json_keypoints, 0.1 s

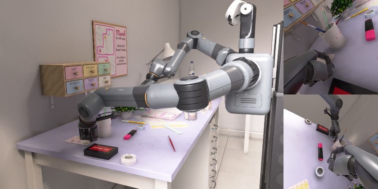R 504 38 113, 0 0 -100, 55 83 0, 0, tips 35 77 95, 30 110 121, 6 40 65, -13 38 59. L 642 345 9, 5 -4 -100, -65 76 -6, 0, tips 36 -77 94, 29 -106 121, 6 -40 65, -13 -37 59. Base. Camera 156 1147 376, 31 -94 -17, -95 -31 -2
{"right": {"points": [504.8, 37.2, 232.5, 498.9, 29.3, 112.5, 510.0, 46.0, 112.6], "thumb": [35.0, 77.1, 94.7], "index": [29.5, 110.0, 120.8], "middle": [5.6, 39.9, 64.7], "ring": [-13.0, 37.8, 59.3]}, "left": {"points": [636.0, 349.6, 128.3, 635.5, 352.5, 7.9, 648.4, 337.2, 9.2], "thumb": [35.6, -77.3, 94.3], "index": [29.1, -106.1, 121.0], "middle": [5.6, -40.2, 64.7], "ring": [-13.0, -37.4, 59.3]}, "base": [0.0, 0.0, 0.000]}

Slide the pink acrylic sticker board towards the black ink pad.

{"right": {"points": [505.5, 37.3, 232.0, 499.6, 29.4, 112.0, 510.7, 46.0, 112.0], "thumb": [35.0, 77.2, 94.8], "index": [29.9, 109.9, 120.8], "middle": [5.6, 40.0, 64.6], "ring": [-12.8, 37.9, 59.2]}, "left": {"points": [610.1, 351.7, 123.2, 607.3, 356.2, 2.9, 620.1, 340.8, 3.7], "thumb": [35.6, -77.4, 94.3], "index": [28.4, -99.4, 122.6], "middle": [5.6, -40.2, 64.6], "ring": [-12.8, -37.1, 59.1]}, "base": [0.0, 0.0, -0.001]}
